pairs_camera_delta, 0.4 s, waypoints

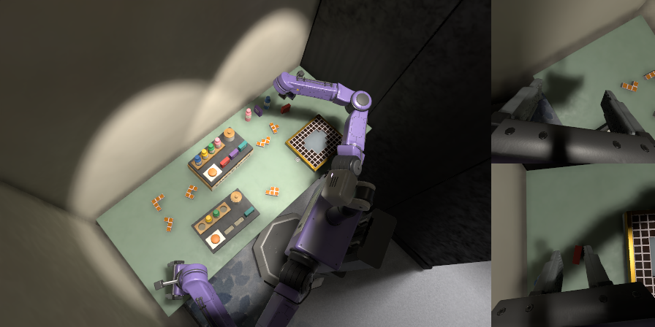R 218 -344 1528, 26 1 97, 76 61 -21, 35. L -269 421 1112, -54 32 78, -2 -93 36, 94. Base. Camera 1444, 5 -37 -93

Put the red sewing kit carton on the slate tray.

R: position x=+1 y=+27 z=+77 rotation rx=-4.5 ry=+3.2 rz=+19.2 | L: position x=+0 y=+0 z=+0 rotation rx=-0.1 ry=+0.0 rz=+0.0 grip=+1 | base forward=+0 left=+0 turn_left=+0.0
